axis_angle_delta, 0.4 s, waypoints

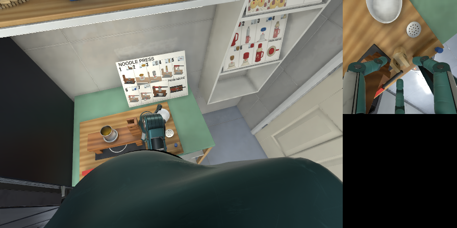R 413 -81 152, 0 0 -100, -100 -6 0, 66, tips 0 -42 153, 36 21 152, -36 21 153. Base. Camera 89 -30 890, 44 -22 -87, -45 -89 0

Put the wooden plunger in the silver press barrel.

position: 0.0 0.1 -5.2; rotation: -0.55 0.35 0.76 0.2; gripper: 6.6; index: 0.0 0.0 0.0; middle: 0.0 0.0 0.0
base: 0.0 0.0 0.0
